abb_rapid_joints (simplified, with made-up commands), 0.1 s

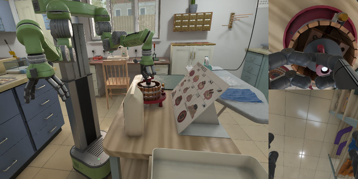R joints 48 3 85 29 108 162 27, 393 -548 216, 0 0 -100, 84 55 0, 126, tips 18 -74 147, 18 74 147, -18 74 147, -18 -74 147. L joints -24 40 57 1 42 -122 32, 609 -42 179, 0 0 -100, -83 56 0, 0, tips 0 -4 144, 18 -11 108, -18 -11 108, -18 11 108. Torso joints 811. Base. Camera 998 -845 462, -48 80 -37, 86 50 -3
T_ROB_R: MoveAbsJ [48.2,3.5,85.1,29.1,107.8,161.6,26.6], v10, fine, tool0;
T_ROB_R: g_MoveTo 126.1;
T_ROB_R: Set_thumb [18.4,-73.8,146.7];
T_ROB_R: Set_index [18.4,73.7,146.7];
T_ROB_R: Set_middle [-18.4,73.7,146.7];
T_ROB_R: Set_ring [-18.4,-73.7,146.7];
T_ROB_L: MoveAbsJ [-24.2,40.1,57.2,1.1,42.1,-121.7,32.4], v10, fine, tool0;
T_ROB_L: g_MoveTo 0.0;
T_ROB_L: Set_thumb [0.3,-4.2,144.3];
T_ROB_L: Set_index [18.4,-11.3,108.1];
T_ROB_L: Set_middle [-18.4,-11.0,108.0];
T_ROB_L: Set_ring [-18.4,11.1,107.9];
Set_torso [810.9];
Set_base [0.0,0.0,0.0];

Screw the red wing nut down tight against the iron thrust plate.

T_ROB_R: MoveAbsJ [48.2,3.4,85.2,29.1,107.8,161.6,26.5], v10, fine, tool0;
T_ROB_R: Set_index [18.4,73.6,146.7];
T_ROB_R: Set_middle [-18.4,73.6,146.7];
T_ROB_L: MoveAbsJ [-24.2,39.7,57.6,1.0,42.2,-121.8,33.4], v20, fine, tool0;
T_ROB_L: Set_thumb [0.1,-1.0,145.6];
T_ROB_L: Set_index [18.4,-11.1,107.9];
T_ROB_L: Set_middle [-18.4,-11.5,107.7];
T_ROB_L: Set_ring [-18.4,11.2,107.8];
Set_base [-0.1,0.0,0.0];
